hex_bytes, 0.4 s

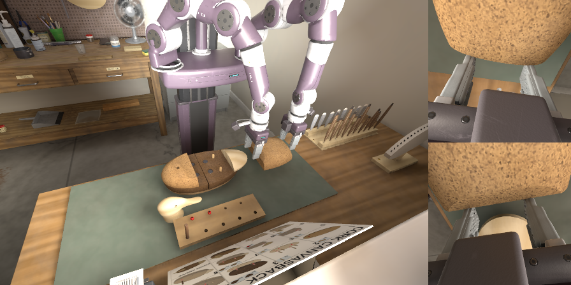R 178 552 596, -1 100 0, 34 1 -94, 61. L 342 550 652, 1 100 1, -34 0 94, 60. Base. Camera 644, 3 65 76, 100 -4 0

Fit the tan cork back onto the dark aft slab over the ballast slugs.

4C87F460B7F67F87F55C9B388185FB8018057F15E5800800800
